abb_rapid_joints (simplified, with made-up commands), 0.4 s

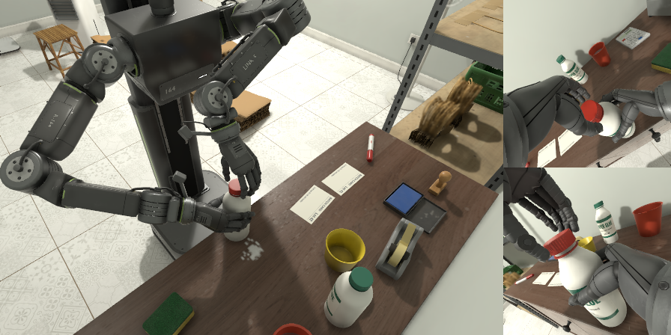R joints 34 61 -54 109 -75 16 -148, 509 -130 911, -2 93 -38, 100 2 0, 66, tips 13 0 106, 17 82 106, 3 75 106, -10 76 102, -24 78 91. L joints 115 -4 -111 89 77 -67 98, 509 -135 993, 0 -5 -100, -100 2 0, 50, tips 13 -8 104, 18 -71 105, 3 -71 105, -10 -71 102, -23 -73 92. Torso joints 681. Camera 862 -411 1536, -50 46 -73, 67 74 1
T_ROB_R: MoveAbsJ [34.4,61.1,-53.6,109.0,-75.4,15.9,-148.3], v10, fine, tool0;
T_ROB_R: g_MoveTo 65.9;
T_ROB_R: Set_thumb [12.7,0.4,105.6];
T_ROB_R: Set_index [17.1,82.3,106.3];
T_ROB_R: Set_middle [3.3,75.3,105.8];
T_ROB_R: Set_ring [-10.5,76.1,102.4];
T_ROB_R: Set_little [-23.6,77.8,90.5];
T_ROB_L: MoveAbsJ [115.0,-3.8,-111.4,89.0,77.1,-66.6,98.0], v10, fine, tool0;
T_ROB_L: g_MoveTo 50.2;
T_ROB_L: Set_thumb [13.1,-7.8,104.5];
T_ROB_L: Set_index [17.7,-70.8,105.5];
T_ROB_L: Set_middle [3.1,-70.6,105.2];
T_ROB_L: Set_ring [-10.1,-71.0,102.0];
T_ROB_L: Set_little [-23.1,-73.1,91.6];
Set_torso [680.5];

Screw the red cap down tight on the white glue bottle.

T_ROB_R: MoveAbsJ [34.6,61.1,-53.8,109.1,-75.7,15.8,-147.9], v10, fine, tool0;
T_ROB_R: g_MoveTo 50.9;
T_ROB_R: Set_thumb [11.8,28.1,105.5];
T_ROB_R: Set_index [16.5,72.9,107.5];
T_ROB_R: Set_middle [3.7,64.6,104.5];
T_ROB_R: Set_ring [-10.0,69.0,102.3];
T_ROB_L: MoveAbsJ [117.9,-17.5,-117.1,72.3,95.0,-82.1,120.2], v200, fine, tool0;
T_ROB_L: g_MoveTo 40.0;
T_ROB_L: Set_thumb [13.1,-12.8,104.5];
T_ROB_L: Set_index [17.7,-65.8,105.5];
T_ROB_L: Set_middle [3.1,-65.5,105.2];
T_ROB_L: Set_ring [-10.1,-66.0,102.0];
T_ROB_L: Set_little [-23.1,-67.1,91.6];
